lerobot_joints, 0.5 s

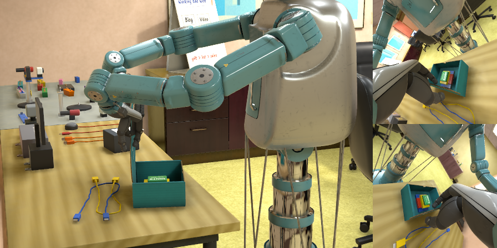R joints 82 22 -93 53 127 -79 -109, 507 -113 982, 6 14 -99, -64 77 7, 17, tips 15 24 124, 15 69 125, 6 44 75. L joints 64 22 -51 54 94 -99 -107, 506 159 982, 6 -14 -99, 64 77 -7, 17, tips 15 -24 124, 15 -69 126, 6 -44 75. Torso joints 396. Base. Camera 410 1787 1416, -4 -97 -23, -100 5 -2
{"right_j1.pos": 81.6, "right_j2.pos": 22.3, "right_j3.pos": -92.8, "right_j4.pos": 53.3, "right_j5.pos": 127.5, "right_j6.pos": -79.5, "right_j7.pos": -109.0, "right_grip.pos": 18, "right_thumb_x.pos": 14.6, "right_thumb_y.pos": 24.1, "right_thumb_z.pos": 124.2, "right_index_x.pos": 15.0, "right_index_y.pos": 68.9, "right_index_z.pos": 125.0, "right_middle_x.pos": 6.4, "right_middle_y.pos": 44.0, "right_middle_z.pos": 74.6, "left_j1.pos": 64.3, "left_j2.pos": 22.3, "left_j3.pos": -50.7, "left_j4.pos": 54.1, "left_j5.pos": 93.9, "left_j6.pos": -98.9, "left_j7.pos": -106.5, "left_grip.pos": 18, "left_thumb_x.pos": 15.2, "left_thumb_y.pos": -24.4, "left_thumb_z.pos": 124.1, "left_index_x.pos": 15.1, "left_index_y.pos": -69.1, "left_index_z.pos": 125.5, "left_middle_x.pos": 6.0, "left_middle_y.pos": -43.6, "left_middle_z.pos": 74.5, "t1.pos": 396.3, "forward.pos": 0.0, "left.pos": 0.0, "turn_left.pos": 0.0}

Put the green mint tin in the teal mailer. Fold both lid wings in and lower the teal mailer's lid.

{"right_j1.pos": 79.2, "right_j2.pos": 35.0, "right_j3.pos": -91.9, "right_j4.pos": 74.5, "right_j5.pos": 123.9, "right_j6.pos": -57.9, "right_j7.pos": -88.2, "right_grip.pos": 14, "right_thumb_x.pos": 14.7, "right_thumb_y.pos": 26.4, "right_thumb_z.pos": 124.2, "right_index_x.pos": 15.0, "right_index_y.pos": 67.7, "right_index_z.pos": 125.0, "right_middle_x.pos": 6.4, "right_middle_y.pos": 43.0, "right_middle_z.pos": 74.6, "left_j1.pos": 53.4, "left_j2.pos": 31.8, "left_j3.pos": -44.3, "left_j4.pos": 74.1, "left_j5.pos": 93.4, "left_j6.pos": -83.8, "left_j7.pos": -85.1, "left_grip.pos": 14, "left_thumb_x.pos": 15.3, "left_thumb_y.pos": -25.7, "left_thumb_z.pos": 124.1, "left_index_x.pos": 15.1, "left_index_y.pos": -67.8, "left_index_z.pos": 125.5, "left_middle_x.pos": 6.0, "left_middle_y.pos": -43.6, "left_middle_z.pos": 73.5, "t1.pos": 397.0, "forward.pos": 0.0, "left.pos": -0.1, "turn_left.pos": 0.0}
